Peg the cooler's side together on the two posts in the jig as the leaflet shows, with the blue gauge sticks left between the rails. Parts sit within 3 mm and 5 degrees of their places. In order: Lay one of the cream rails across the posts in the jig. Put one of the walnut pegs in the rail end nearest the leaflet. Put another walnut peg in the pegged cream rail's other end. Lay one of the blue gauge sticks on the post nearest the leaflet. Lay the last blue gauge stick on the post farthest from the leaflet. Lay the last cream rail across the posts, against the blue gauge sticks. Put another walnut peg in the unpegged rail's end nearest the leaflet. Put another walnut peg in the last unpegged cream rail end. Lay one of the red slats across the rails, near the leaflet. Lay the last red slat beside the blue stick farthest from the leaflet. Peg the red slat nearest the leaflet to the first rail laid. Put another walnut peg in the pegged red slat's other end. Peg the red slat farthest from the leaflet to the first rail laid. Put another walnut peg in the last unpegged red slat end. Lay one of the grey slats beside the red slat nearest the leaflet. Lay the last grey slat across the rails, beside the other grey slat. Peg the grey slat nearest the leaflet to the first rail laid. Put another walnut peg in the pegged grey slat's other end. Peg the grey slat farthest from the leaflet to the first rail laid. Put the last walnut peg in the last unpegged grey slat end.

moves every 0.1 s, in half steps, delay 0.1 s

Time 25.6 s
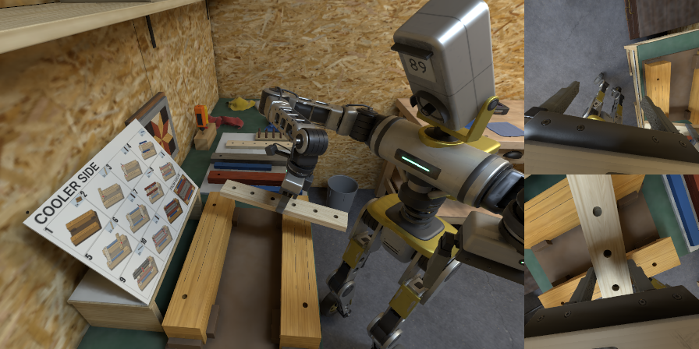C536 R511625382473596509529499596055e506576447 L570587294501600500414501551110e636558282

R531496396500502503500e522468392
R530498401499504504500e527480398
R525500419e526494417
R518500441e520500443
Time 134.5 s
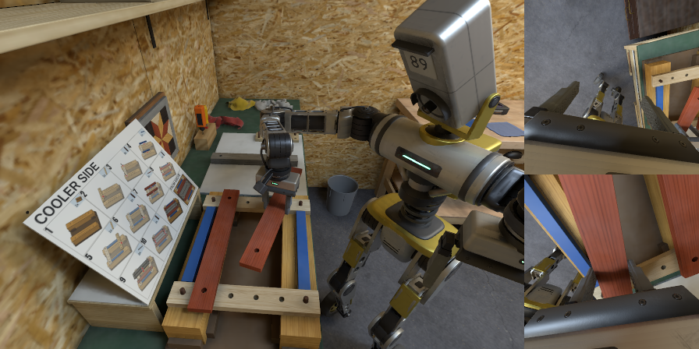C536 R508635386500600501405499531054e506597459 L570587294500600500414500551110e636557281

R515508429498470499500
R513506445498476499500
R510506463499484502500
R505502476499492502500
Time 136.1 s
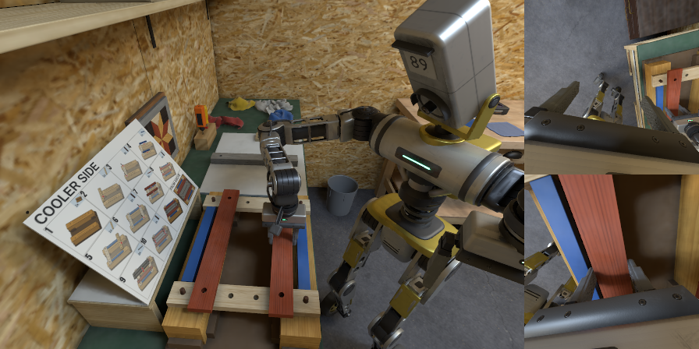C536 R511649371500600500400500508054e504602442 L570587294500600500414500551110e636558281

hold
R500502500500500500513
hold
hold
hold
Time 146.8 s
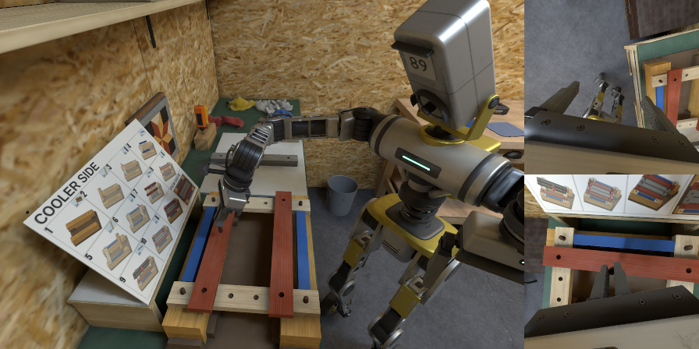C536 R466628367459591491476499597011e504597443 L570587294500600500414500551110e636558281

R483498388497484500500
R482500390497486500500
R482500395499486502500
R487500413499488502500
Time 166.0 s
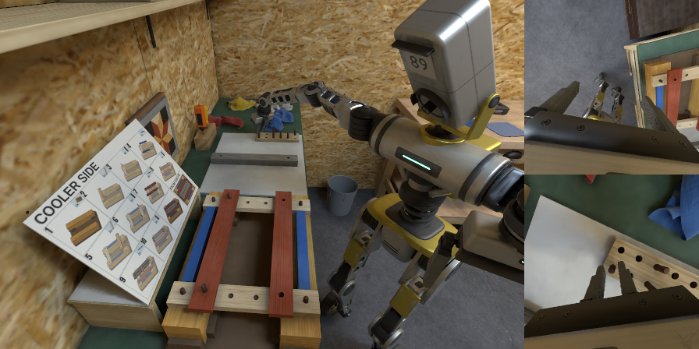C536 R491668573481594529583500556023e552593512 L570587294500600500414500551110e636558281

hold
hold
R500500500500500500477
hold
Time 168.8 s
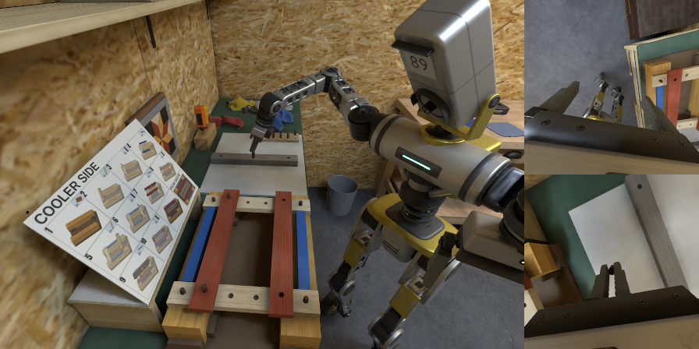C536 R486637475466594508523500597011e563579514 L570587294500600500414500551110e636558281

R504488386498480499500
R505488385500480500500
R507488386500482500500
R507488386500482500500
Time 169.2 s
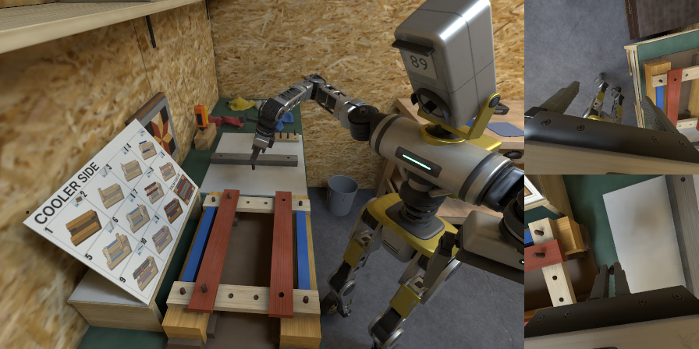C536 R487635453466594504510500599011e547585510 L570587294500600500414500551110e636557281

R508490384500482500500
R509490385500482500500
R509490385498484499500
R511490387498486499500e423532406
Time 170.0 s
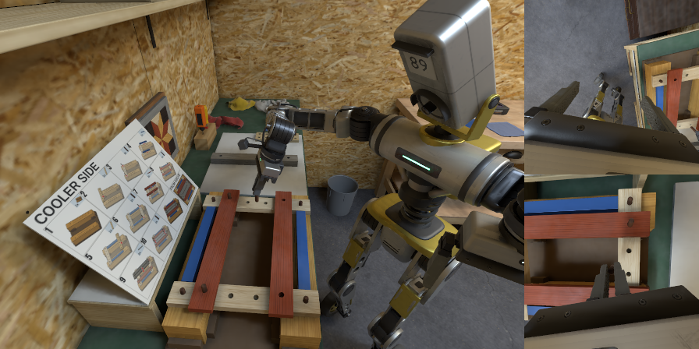C536 R492630400466594495485500599011e512600475 L570587294500600500414500551110e636558281

R518494387499488502500e469472403
R520494388500488500500e478478395
R523496388498490499500e487478396
R524498389498492499500e494472399
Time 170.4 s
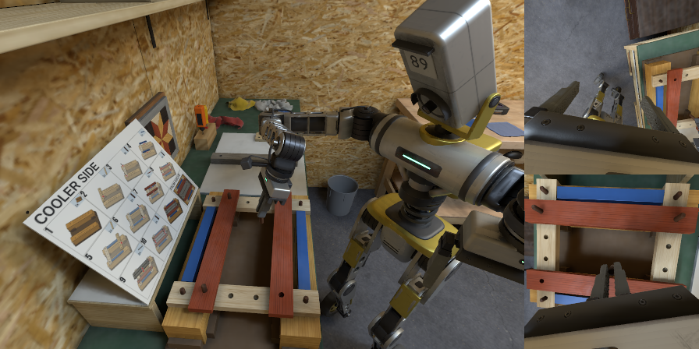C536 R496629376467594493477499597011e505596452 L570587294500600500414501551110e636557281

R524496389497494500500e503474398
R527498388499494502500
R529498390499494502500
R529500390498494499500
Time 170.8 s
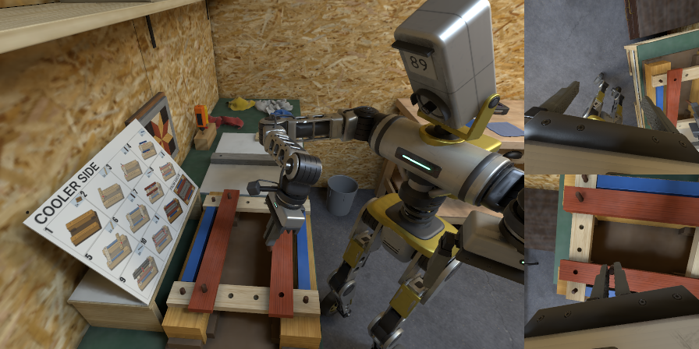C536 R500628355467594491473499596011e505591429 L570587294500600500414501551110e636558281

R528500394498496499500
R523500415
R515500439499498502500
R508500469
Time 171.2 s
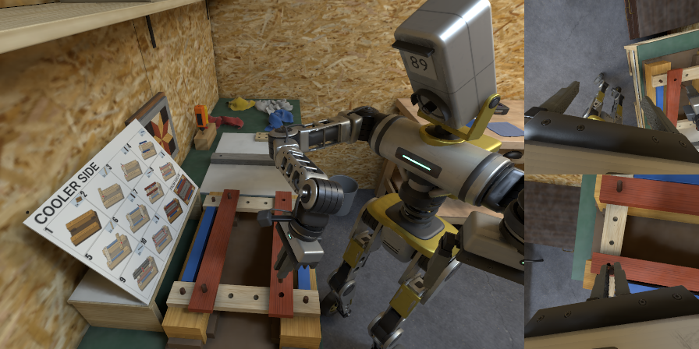C536 R506628333467594491471499596011e512590408 L570587294500600500414500551110e636558281

R501500491498498499500
hold
hold
R499512502
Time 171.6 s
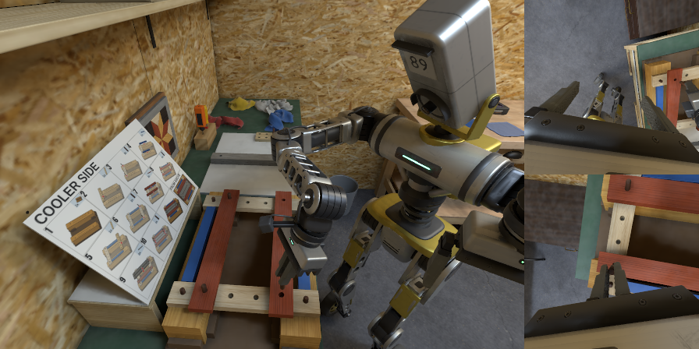C536 R507628329468594490469500595011e514590405 L570587294500600500414500551110e636558281

R499522504
R499530504
R499534502e498510503
R499534502
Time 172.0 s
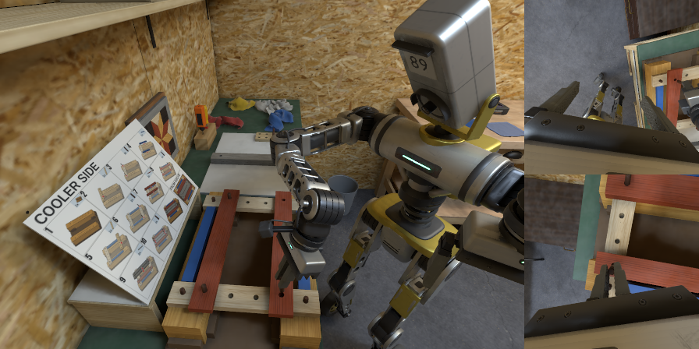C536 R507633329468594490469500595011e513593405 L570587294500600500414500551110e636558281

R500528500
R501522498
R502516497
R501510498
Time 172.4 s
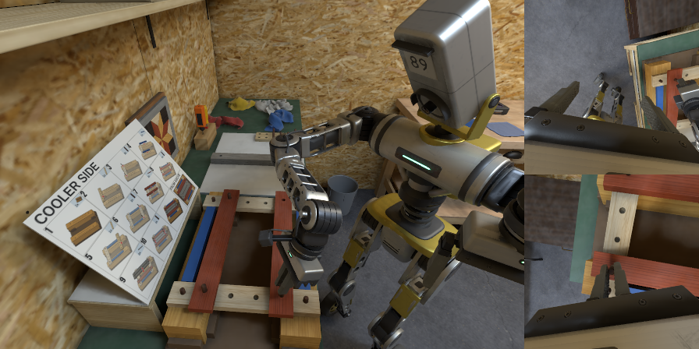C536 R507639329468594490469500595011e513595406 L570587294500600500414500551110e636558281

R501510498
R498514499
R500518500
R500518500
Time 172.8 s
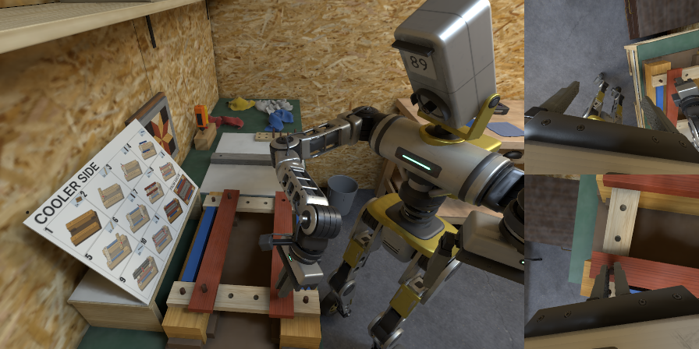C536 R507642329468594490469500595011e513596406 L570587294500600500414500551110e636558281

R500516500
hold
hold
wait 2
R500502500500500500515
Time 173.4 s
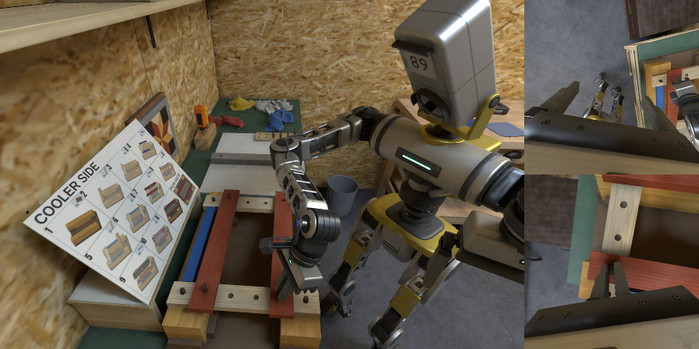C536 R507644329468594490469500595011e513598406 L570587294500600500414500551110e636558281

hold
hold
hold
R500486500
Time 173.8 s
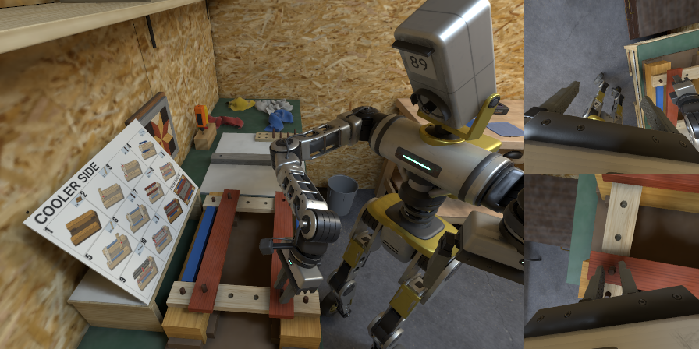C536 R507644329468594490469500595026e513598406 L570587294500600500414500551110e636558281

R500466500
R499452519500504500500
R497448552501510498500
R493460584501514496500
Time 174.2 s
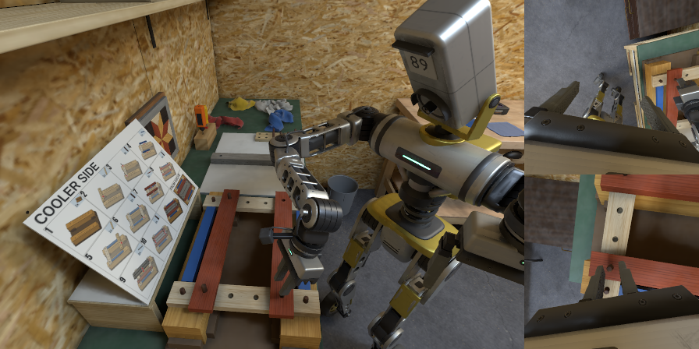C536 R507637332467594490472500596026e513595407 L570587294500600500414500551110e636558281

R492482603501518496500e466494584
R493498611501520496500e469490594
R493502614501518496500e474482600
R495504615502518494500e482488603
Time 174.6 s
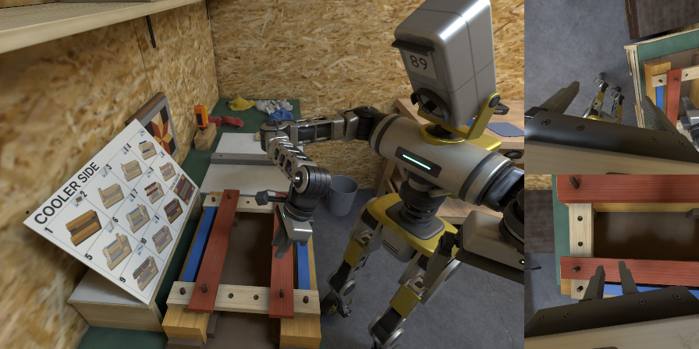C536 R505633354469595494484501599026e506593424 L570587294500600500414500551110e636557281

R496506614502518494500
R496506614502518494500
R498506615502518494500
R501506614502518494500
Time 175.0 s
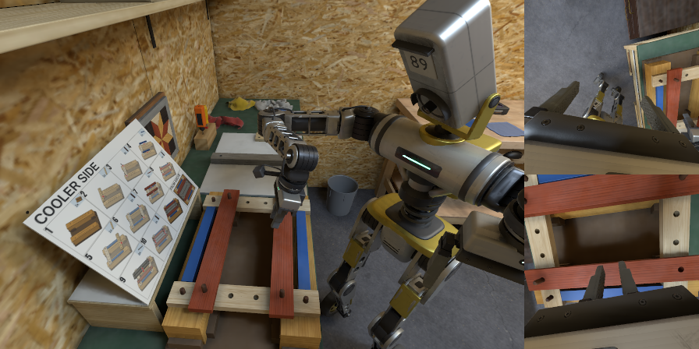C536 R505634375472596498495501600026e504592446 L570587294500600500414500551110e636558281

R501506614502518494500
R501506614502516494500
R502508613501516496500
R503508611501516496500
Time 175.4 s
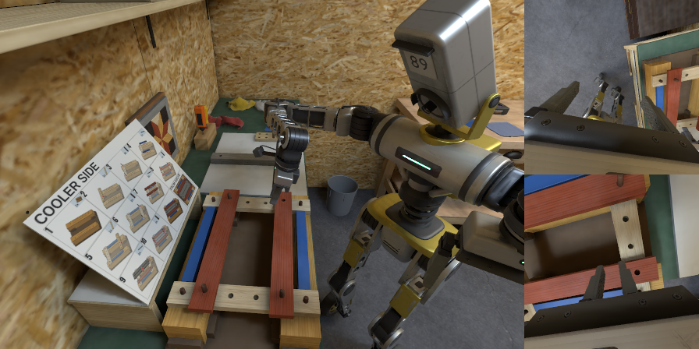C536 R505635403476597502509500600026e509594470 L570587294500600500414500551110e636558281

R505508612499514494500
R505508612499514494500
R506510614501514496500
R507510612501512496500
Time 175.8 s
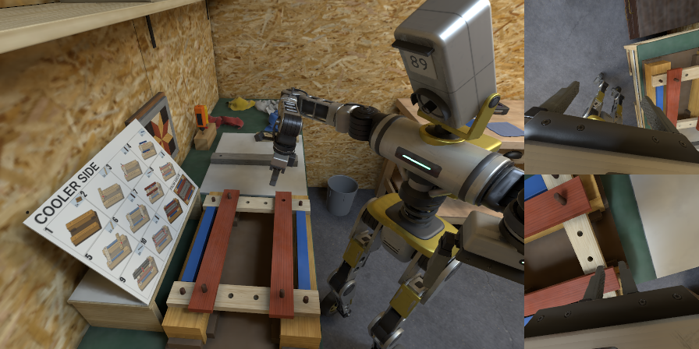C536 R506637427479598504520501598026e524593494 L570587294500600500414500551110e636558281

R507510612499512494500
R508510610499512494500
R510512611501512496500e616480548
R510512611501512496500e613486535
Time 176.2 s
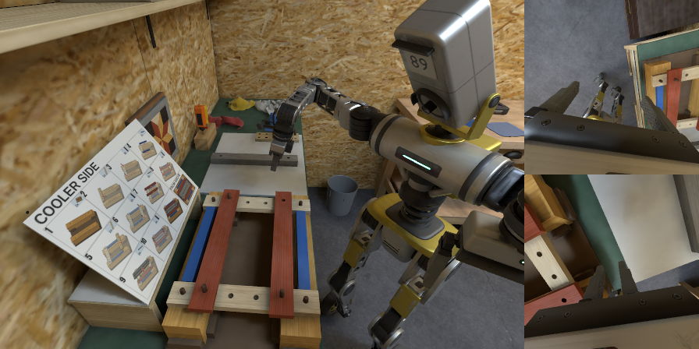C536 R508639451483598505529500596026e549588511 L570587294500600500414500551110e636558281

R511512610499512494500e608486525
R514512609499510494500e598492515
R514514609500508497500
R514516609500508497500
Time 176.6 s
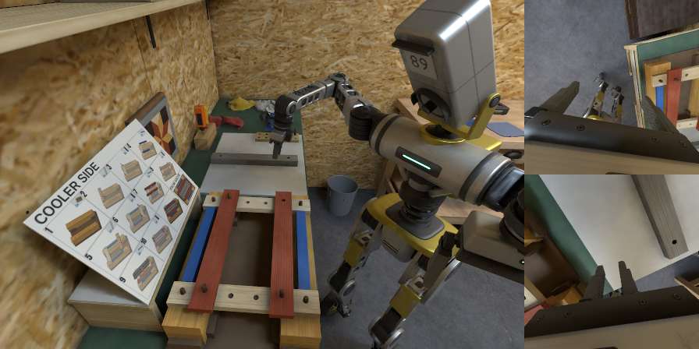C536 R511642475487599505536500593026e573585516 L570587294500600500414500551110e636557281

R516516611499508494500
R517514609499508494500
R518516607498508496500e546502494
R520518609500506497500e536506494
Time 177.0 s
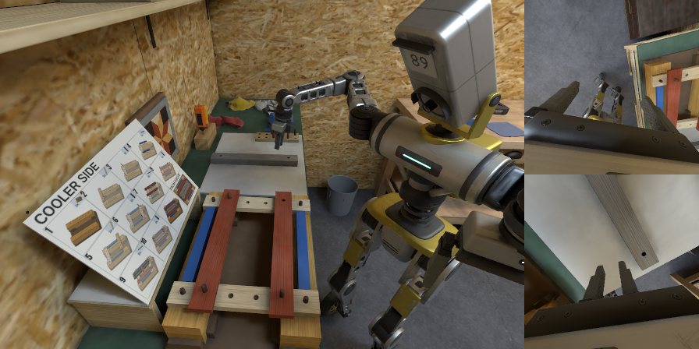C536 R514645499491599504542500591026e587583516 L570587294500600500414500551110e637557281

R521518607500506497500e528508496
R521518607499506494500e514504498
R521518607499504494500e506506499
R524520607500504497500e499512502
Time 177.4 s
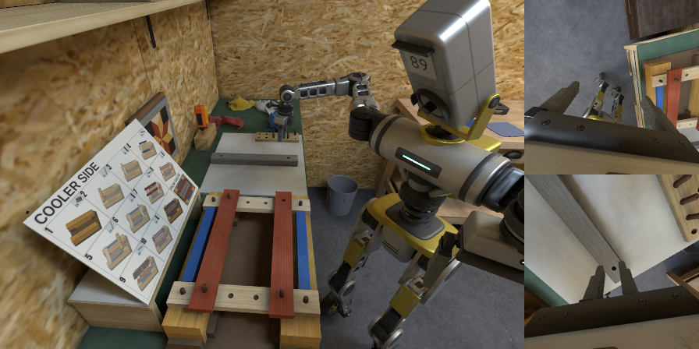C536 R519649522494600503546500589026e593585515 L570587294500600500414500551110e636558281

R524520607500504497500
R526522606499504494500
R526522603
R526522603500502497500
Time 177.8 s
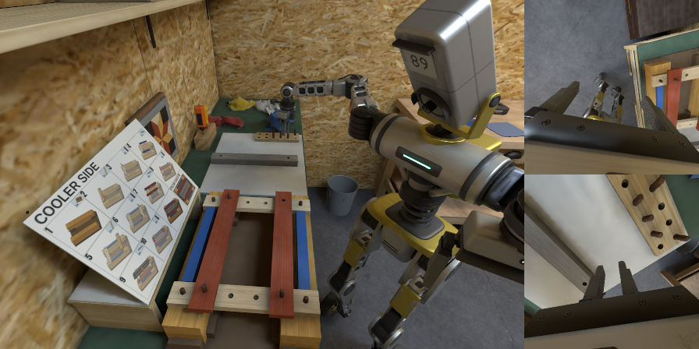C536 R525654545497600501548500588026e592587515 L570587294500600500414500551110e636557281

R525522605500502497500
R521520593500502497500
R516516569500500497500
R509508541
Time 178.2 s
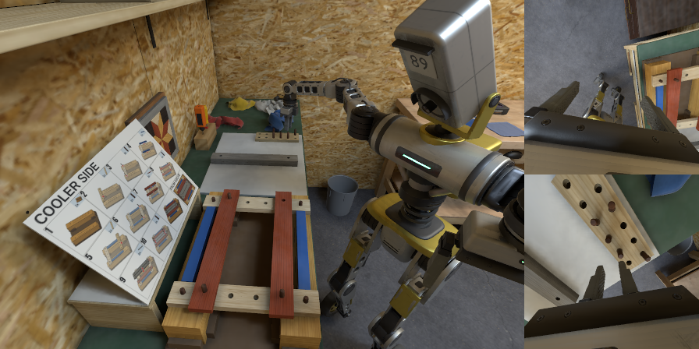C536 R530658566499600500549501587026e583591516 L570587294500600500414500551110e636557281

R501502518501500498500
hold
hold
hold
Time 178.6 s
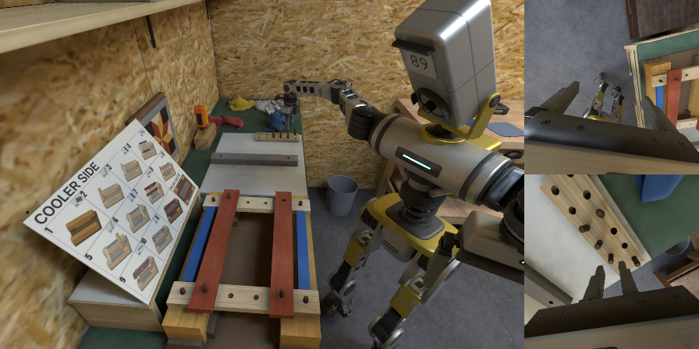C536 R531659570500600500549500587026e578593517 L570587294500600500414500551110e636557281

R500522497
R498544496
R497550498
R499542502
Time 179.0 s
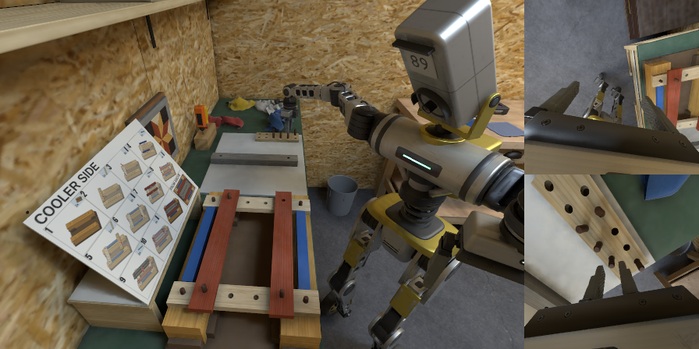C536 R531665570500600500549500587026e578595517 L570587294500600500414500551110e636557281

R500524500
R500508500
hold
hold
R498500499500500500474
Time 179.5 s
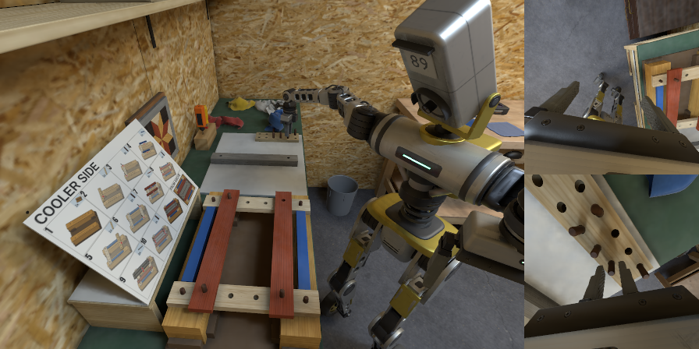C536 R531670570500600500549500587026e577598516 L570587294500600500414500551110e636557281

hold
hold
hold
R500496500
R500478500
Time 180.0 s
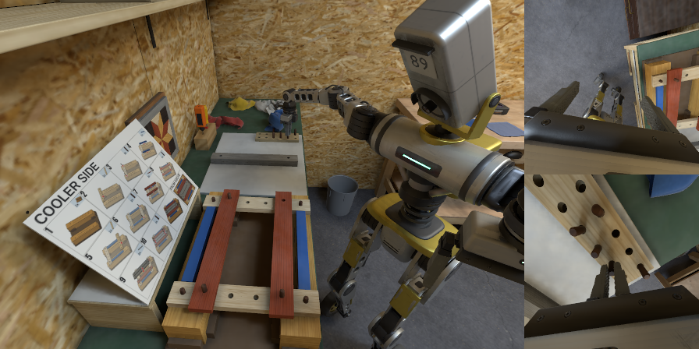C536 R531670570500600500549500587010e577598516 L570587294500600500414500551110e636557281

R501456498
R501432486
R498420466
R494432436500498500500
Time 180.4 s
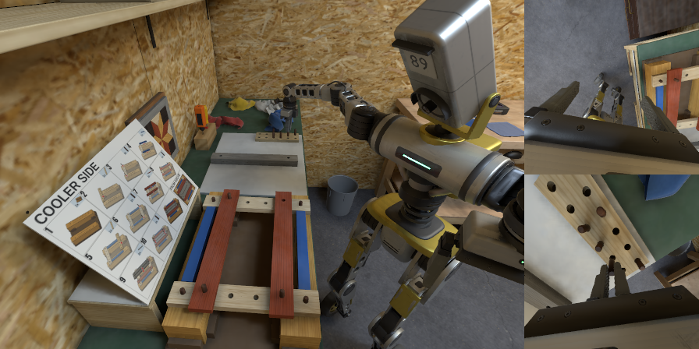C536 R531661568500600500549500587010e580593517 L570587294500600500414501551110e636557281

R491454411500496500500
R490470399498494499500
R491478394498494499500
R490480391497496500500
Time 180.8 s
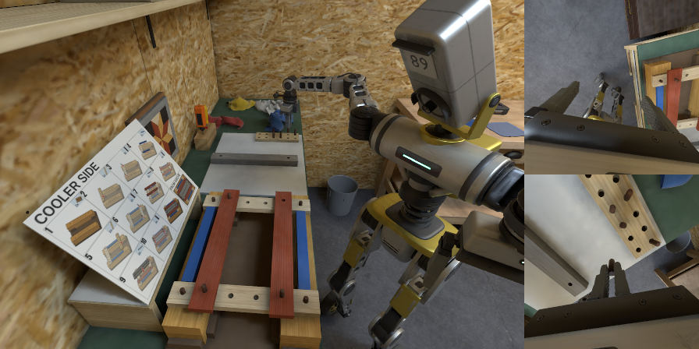C536 R529649551500600501547499588010e591586515 L570587294500600500414501551110e636557281

R490480391497496500500
R489480393497496500500
R489480393498496499500
R488480392498494499500e503496500
